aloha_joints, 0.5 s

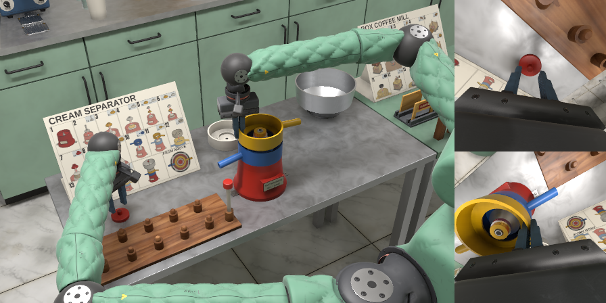R joints 112 12 -97 90 -69 88 -88, 731 159 208, 0 0 -100, 27 96 0, 4. L joints 92 66 -88 93 -89 93 -129, 795 535 52, 0 0 -100, -41 91 -1, 35. Torso joints 461. Base. Camera -320 736 1046, 71 -36 -60, -48 -88 -3
[1.605, 1.154, -1.543, 1.619, -1.560, 1.618, -2.256, 0.32, 1.958, 0.216, -1.693, 1.579, -1.200, 1.533, -1.532, 0.04, 0.461, 0.000, 0.000, 0.000]

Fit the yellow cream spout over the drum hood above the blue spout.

[1.605, 1.154, -1.543, 1.620, -1.560, 1.618, -2.256, 0.32, 1.951, 0.216, -1.697, 1.583, -1.207, 1.528, -1.531, 0.00, 0.461, 0.000, 0.000, 0.000]
